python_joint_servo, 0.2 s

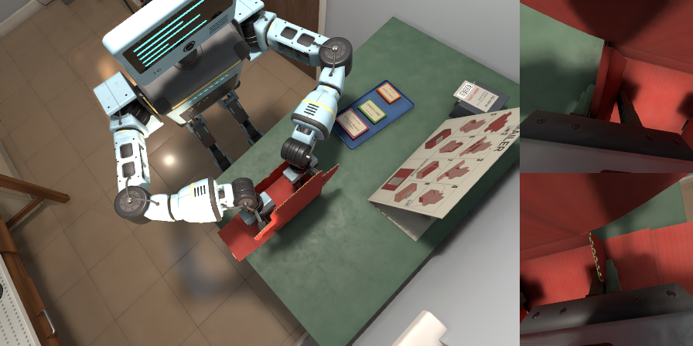R joints 121 27 -100 94 74 -73 67, 594 -107 17, 32 2 -95, 5 -100 -1, 2. L joints 124 23 -101 91 86 -79 73, 561 85 26, 14 1 -99, 7 -100 0, 40. Torso joints 368. Base. Camera 797 -93 966, -36 7 -93, 58 80 -16
right.servo_j([2.120, 0.475, -1.741, 1.637, 1.287, -1.271, 1.176])
right.gripper.move(0.002)
left.servo_j([2.169, 0.393, -1.755, 1.584, 1.505, -1.372, 1.272])
left.gripper.move(0.040)
torso.move(0.368)
base.move(0.000, 0.000, 0.000)

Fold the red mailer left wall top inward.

right.servo_j([2.106, 0.476, -1.743, 1.629, 1.293, -1.257, 1.168])
right.gripper.move(0.000)
left.servo_j([2.164, 0.424, -1.747, 1.601, 1.496, -1.376, 1.259])
left.gripper.move(0.024)
torso.move(0.366)
